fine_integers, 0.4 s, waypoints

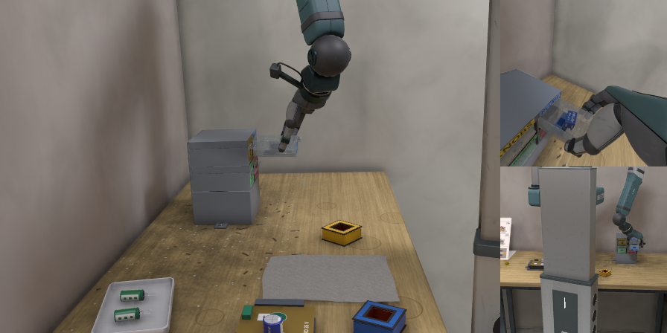R 361 -239 150, 39 14 -91, 30 -95 -1, 52, tips 16 10 125, 21 77 125, 4 78 125. Base. Camera -73 813 386, 43 -87 -24, -90 -43 -6
36082,-23950,15046,-29622,-4535,-6332,5248,1581,980,12470,2103,7693,12547,439,7762,12503,0,0,0

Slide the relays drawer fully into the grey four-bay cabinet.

38586,-23105,15245,-29319,-4461,-7199,3753,1584,1577,12471,2101,7291,12548,444,7678,12454,1,0,-4
